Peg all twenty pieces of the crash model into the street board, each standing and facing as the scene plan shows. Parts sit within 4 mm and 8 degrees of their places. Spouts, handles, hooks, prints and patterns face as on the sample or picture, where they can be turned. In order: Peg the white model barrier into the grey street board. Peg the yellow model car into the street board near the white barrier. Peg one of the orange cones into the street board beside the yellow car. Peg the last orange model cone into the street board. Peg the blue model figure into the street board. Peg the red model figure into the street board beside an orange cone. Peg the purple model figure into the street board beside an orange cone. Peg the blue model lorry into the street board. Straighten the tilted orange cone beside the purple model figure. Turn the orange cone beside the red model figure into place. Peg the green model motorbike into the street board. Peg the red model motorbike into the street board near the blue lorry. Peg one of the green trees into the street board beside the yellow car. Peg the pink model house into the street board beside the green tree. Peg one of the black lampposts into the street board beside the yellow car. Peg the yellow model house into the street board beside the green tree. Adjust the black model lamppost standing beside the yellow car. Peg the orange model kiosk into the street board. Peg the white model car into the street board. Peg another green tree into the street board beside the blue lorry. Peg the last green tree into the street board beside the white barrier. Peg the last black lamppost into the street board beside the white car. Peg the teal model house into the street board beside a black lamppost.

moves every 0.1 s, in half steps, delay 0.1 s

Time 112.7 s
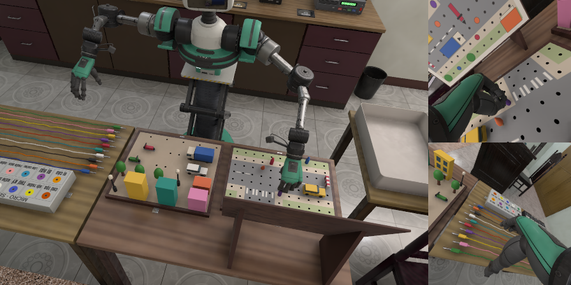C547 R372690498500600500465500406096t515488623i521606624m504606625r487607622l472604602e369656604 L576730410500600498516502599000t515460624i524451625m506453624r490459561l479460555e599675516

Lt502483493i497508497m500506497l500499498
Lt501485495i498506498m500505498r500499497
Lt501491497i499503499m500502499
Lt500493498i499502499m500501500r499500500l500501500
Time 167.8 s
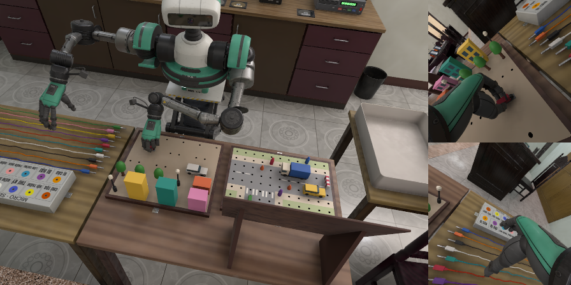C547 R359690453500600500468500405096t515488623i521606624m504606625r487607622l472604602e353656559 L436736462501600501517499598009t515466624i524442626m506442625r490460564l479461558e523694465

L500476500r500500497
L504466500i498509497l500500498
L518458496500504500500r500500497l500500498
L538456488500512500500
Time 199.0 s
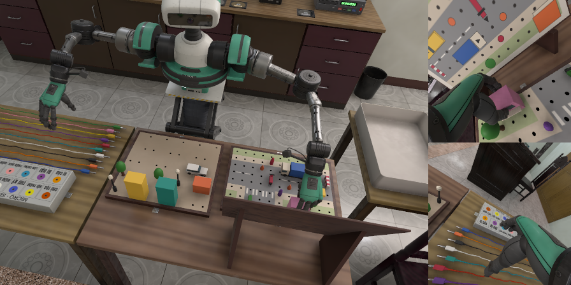C547 R359690453500600500468500405096t515488623i521606624m504606625r487607622l472604602e353656559 L587723388500600500516500599038t515480624i524427625m507427625r490457556l478458551e599665495

L500506500t501486497i499507498m500507498
L500502500t500499500i500501500m500501500
Lt500501500i500499500m500499500
Lt500501500i500498500m500498500
L500502500t500501500i500498500m500498500
L500496500t500502500i500497500m500497500
L498484500500498500500t500506500i500494500m500494500r500502503l500501503
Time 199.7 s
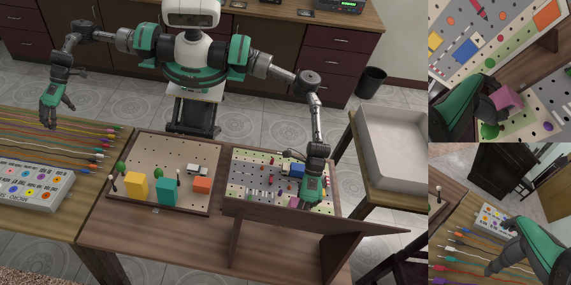C547 R359690453500600500468500405096t515488623i521606624m504606625r487607622l472604602e353656559 L587724388500600500516500599042t515482624i524425625m507425625r490457556l478458551e599665495

L492470502500496500500t500505500i500495500m500496500r500503504
L476454506500490500500t500503500r500502507l501502506
L458444510500482500500
L432444515500472500500r500501503l500500503
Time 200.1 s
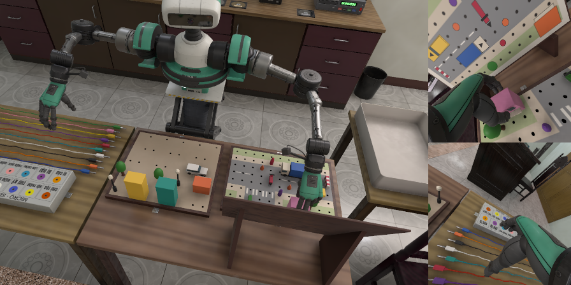C547 R360690453500600500468500405096t515488623i521606624m504606625r487607622l472604602e353656559 L585719388500600500513500599052t515487624i524420625m507420625r490460560l478460554e599664495

L412452521500466500500t500496500i500503500m499503500r500500503l500500503
L402462523500462500500t500490500i500509500m499508500
L400472525502460500500t500488500i500512500m500512500e486494472
L400480523502460500500t501493499i499503499m500503499e478494460
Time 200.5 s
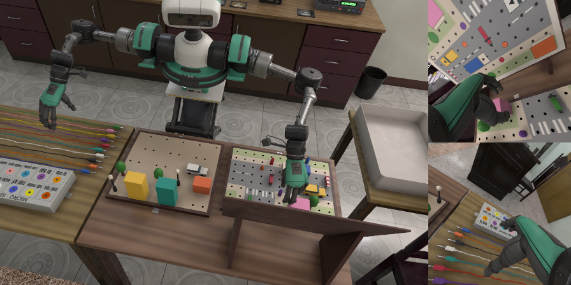C547 R359690453500600500468500405096t515488623i521606624m504606625r487607622l472604602e353656559 L571709392500600500494500600049t515485624i524421625m506422625r490460564l478460558e599663495

L400484523502460502500t500501500i500502500m500501500
L400486523502460502500t500498500i500503500m500502500
L400488525502460502500t500493499i500506500m500505500l500500499
L400488525502460502500t500499500i500501500m500501500l500501500
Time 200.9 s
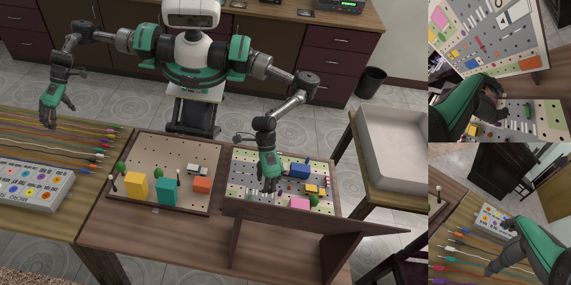C547 R359690453500600500468500405096t515488623i521606624m504606625r487607622l472604602e353656559 L551705396500600501467499594035t515478624i524428625m506428625r490460566l478461559e594662486

L400488523502460502500t500498500i500501500m500501500
L400488523502462500500t501491498i499506499m500505499r500500498l501500499e427496431
L400488525502462500500t500500501i500501500m500501500r500500501l501500500e419494433
L400488525502460502500t500496499i500503499m500503499r499500500e415484439
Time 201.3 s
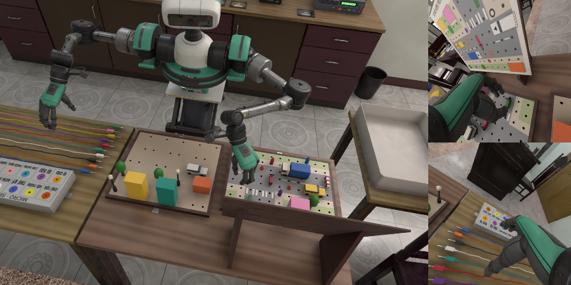C547 R360690453500600500468500405096t515488623i521606624m504606625r487607622l472604602e353656559 L530703401499600501442498581028t515474624i524432625m506431625r490460566l478461559e581663473

L400490525502460502500t499505501i500497501m500498501r500500501l500500501e409470445
L400486525502462502500e405452453
L400488525502462502500e400446461
L402492525502460502500i500499500e392446469
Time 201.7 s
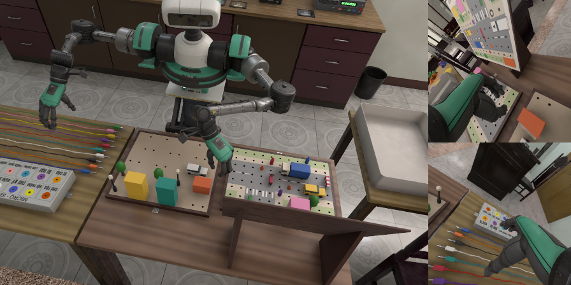C547 R359690453500600500468500405096t515488623i521606624m504606625r487607622l472604602e353656559 L507700407498600502420497559024t515473624i523433626m506433625r490460566l479461559e563657461

L402496525502460500500e388450479
L400502525502462502500e386454489
L404514525500464502500e388464497
L418528519500468502500e400478503
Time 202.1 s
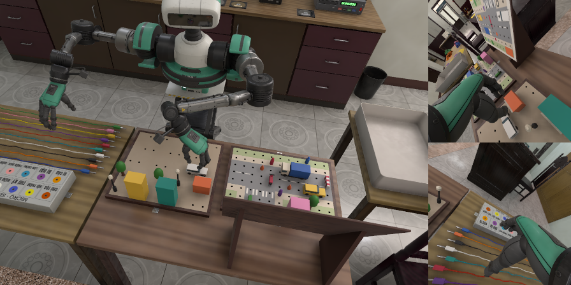C547 R359690453500600500468500405096t515488623i521606624m504606625r487607622l472604602e353656559 L487700412497600502406496534026t515474624i523432626m506432625r490460566l479461560e540647457

L438542515500474502500e420492505
L464546508500486502500e452504503
L484542504500494502500
L496528502
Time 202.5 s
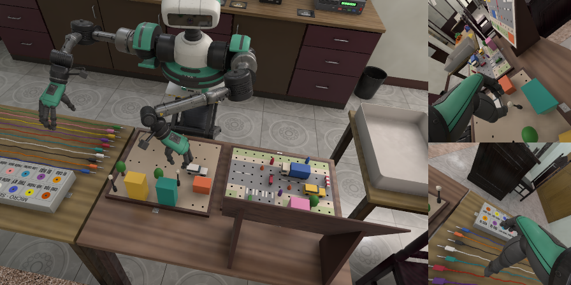C547 R359690453500600500468500405096t515488623i521606624m504606625r487607622l472604602e353656559 L473707415496600501401496517027t515474624i523432626m506432625r490460566l479461560e524644458

L500516502
L500506500
hold
hold
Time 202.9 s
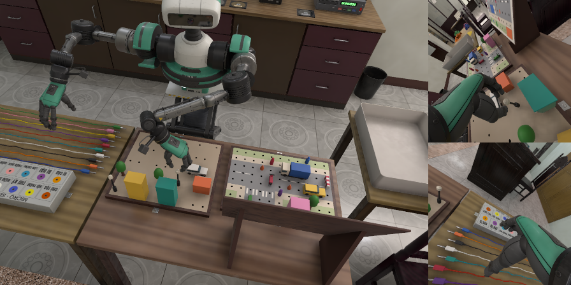C547 R360690453500600500468500405096t515488623i521606624m504606625r487607622l472604602e353656559 L473711416495600501401495516027t515474624i523432626m506432625r490460566l479461560e523646457

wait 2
L502506500
L502520500500500498500
L502546500
L500570498
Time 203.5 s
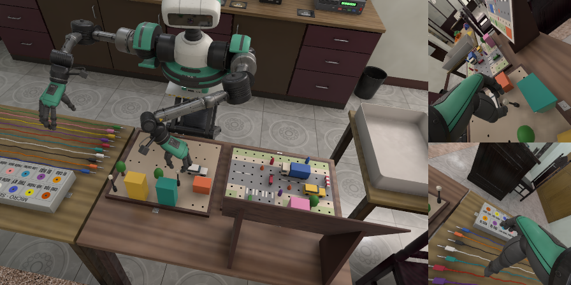C547 R359690453500600500468500405096t515488623i521606624m504606625r487607622l472604602e353656559 L473713416496600501401496516027t515474624i523432626m506432625r490460566l479461560e523647457

L498584498
L500586500t500498500i500503500m500503500
L500568500t500495500i500505500m500505500e490530500
L500546500i500505500m500506500
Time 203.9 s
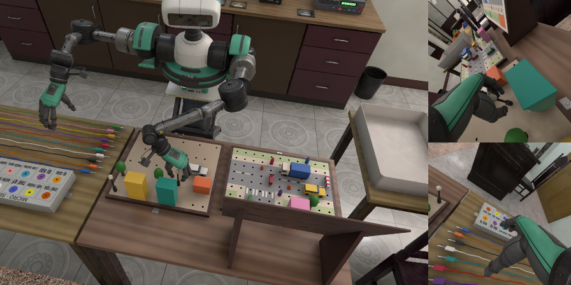C547 R359690453500600500468500405096t515488623i521606624m504606625r487607622l472604602e353656559 L473727415496600502401496516027t515474624i523432626m506432626r490460566l479461560e521656456

L500520500t500496500i500506500m500506500
Lt500496500i500506500m500506500
Li500506500m500506500
Lt500496500i500506500m500506500
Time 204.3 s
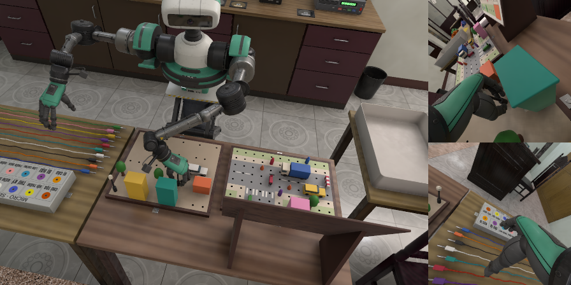C547 R359690453500600500468500405096t515488623i521606624m504606625r487607622l472604602e353656559 L473735415496600501401496516013t515468624i523440626m506440626r490460566l479461560e520658456

Lt500501500i500506500m500501500
L500500500i500506500m500500499
Lt500495499i500502499m500504498
Lt501488497i499503498m500506498r500500498l500500498
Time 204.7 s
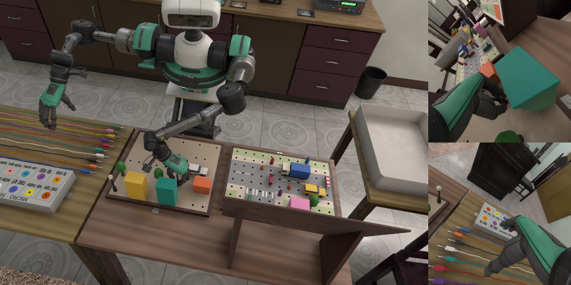C547 R359690453500600500468500405096t515488623i521606624m504606625r487607622l472604602e353656559 L473735415496600501401496516010t515469625i524445626m506443626r490460566l479461560e520658456

Lt501485496i499503498m500507498r500500497l501500497
L500494500t501487496i499504498
L500488500i499506498m499508497r500500497l501499497
L500476500t501489497r500500497
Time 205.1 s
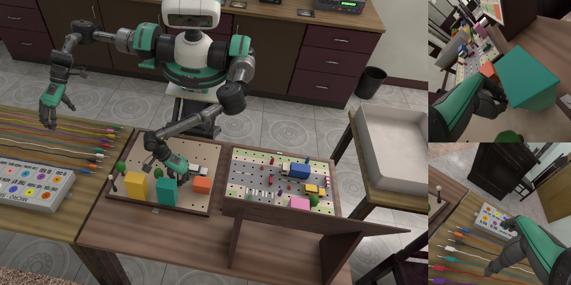C547 R359690453500600500468500405096t515488623i521606624m504606625r487607622l472604602e353656559 L473735415496600501401496516007t515466624i524445626m507443626r490460564l479461557e520658456

L500466500m499508496l500500498
L506450500r500500497l500500498
L514438500
L540426498i498504498r500499497l500499498e546450501
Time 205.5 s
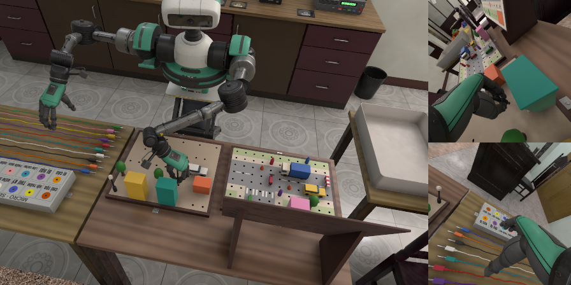C547 R359690453500600500468500405096t515488623i521606624m504606625r487607622l472604602e353656559 L473728415496600501401496516006t515466624i524446625m506444626r490460560l479461554e521655456

L566424495e566442503
L590436491500500498500t501487496l500499498e580438509
L602456491t501486495i499506498m500508496r499499498e586450513
L610472491t501484495l500499499e590466515
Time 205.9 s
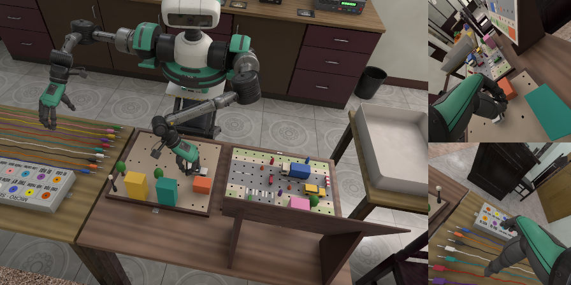C547 R359690453500600500468500405096t515488623i521606624m504606625r487607622l472604602e353656559 L485714414496600501401496516006t516466624i523446625m506444626r490459558l479459552e533644457

L614482491500500498500i499507498m499509496l500499499e594482517
L616492489i498507497r500498499e592492523
L616496489t500485495m499510495e588496527
L614498489500500498500e582498531
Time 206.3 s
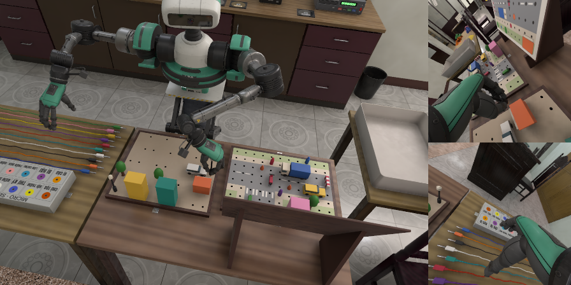C547 R359690453500600500468500405096t515488623i521606624m504606625r487607622l472604602e353656559 L508710412497600501401497516005t516465624i524446626m506444626r490458556l478458551e553639461

L614498491500500496500e576496535
L614500491
L614496491
L616500491
